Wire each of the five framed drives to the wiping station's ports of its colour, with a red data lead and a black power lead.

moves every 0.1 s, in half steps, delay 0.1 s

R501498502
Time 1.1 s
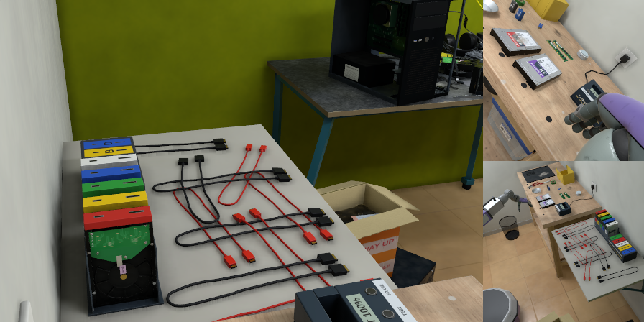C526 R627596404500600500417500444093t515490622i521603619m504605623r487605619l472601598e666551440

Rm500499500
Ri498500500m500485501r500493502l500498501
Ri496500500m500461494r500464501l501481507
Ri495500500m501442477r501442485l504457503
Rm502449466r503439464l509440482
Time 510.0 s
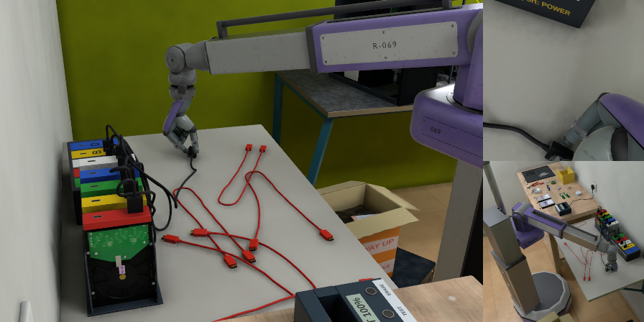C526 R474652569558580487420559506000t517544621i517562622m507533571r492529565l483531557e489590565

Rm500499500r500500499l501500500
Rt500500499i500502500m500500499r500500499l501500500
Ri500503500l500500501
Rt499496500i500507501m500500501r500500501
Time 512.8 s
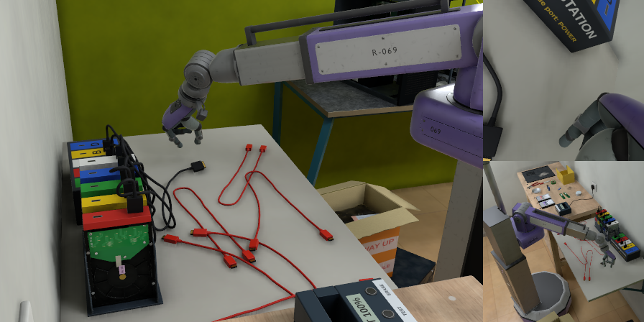C526 R471645566529585545404525514013t515526622i515573623m506536587r491532578l482532570e504586535

R513508481554482530500i500497500
R509506482542484524500
R506504489524490513500
hold
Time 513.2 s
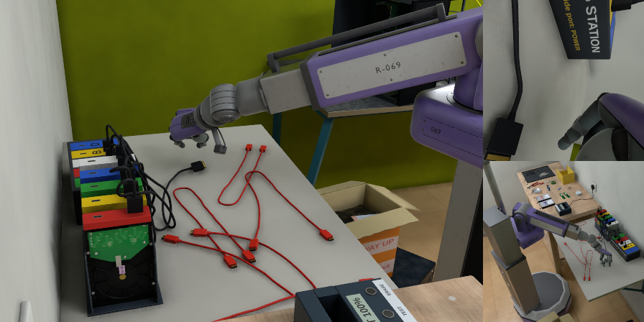C526 R473646563509569572400504508012t515526622i515569623m506536587r491532578l482532570e517597521

hold
hold
R500500487502522504500i500497500
R500502471502546508500t500504500i500496499
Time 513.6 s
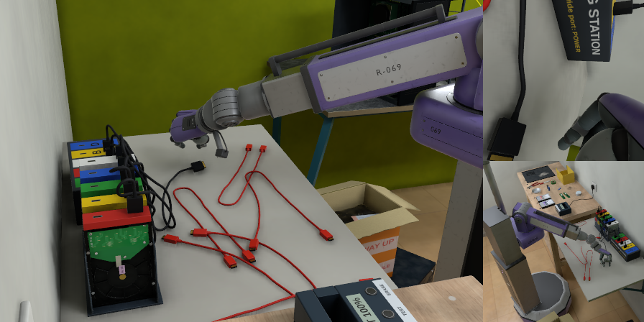C526 R473646563508568573400504507012t515526622i515569623m506536587r491532578l482532570e519598520

R500502462503558512500t501510498i502488498m500499498r500499498l500500499
R500500462506560513500t500500501i500499500m499500500r500499500l500500501
R501500464506560513500t500500501m500500501
R501502464506562513500t501512496i501492498m500500499r500500498l501500500
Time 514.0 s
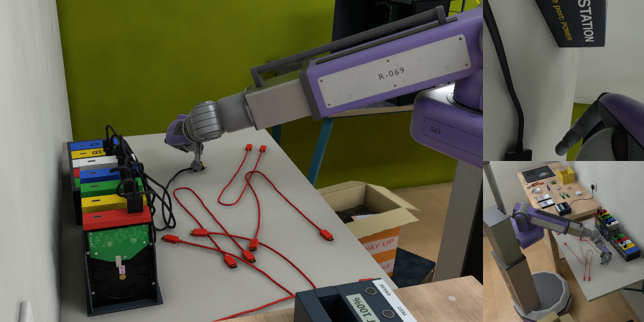C526 R473646556530568567411495545004t515531622i516563622m506536586r491531578l482532570e509601509

R502502466505560511500t500501500i500501500m500501500r500500499l500500501
R501502464505562511500t500498500
R503502463503562512500t499493502i499507501m500500501
R503502468502558510500
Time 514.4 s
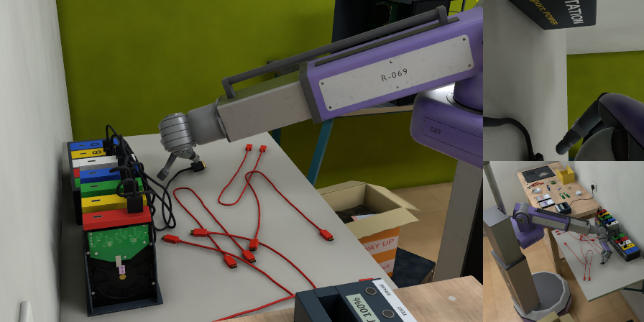C526 R474647549548569553436486576003t515532621i516563622m506537586r491531578l482532570e495604501

R503500479503538505500
hold
hold
hold
